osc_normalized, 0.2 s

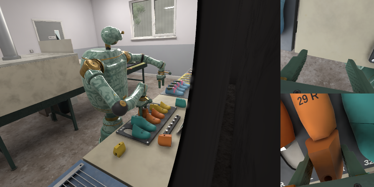R 321 -48 62, 1 0 -100, -29 -96 0, 50. L 367 400 140, 0 0 -100, -21 -98 0, 73. Base. Camera 663 -981 625, -33 87 -37, 94 34 -6

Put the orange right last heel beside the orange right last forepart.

[0.001, 0.001, -0.030, 0.000, 0.000, 0.000, 0.27, 0.000, 0.000, 0.000, 0.000, 0.000, 0.000, -0.32, 0.000, 0.000, 0.000]
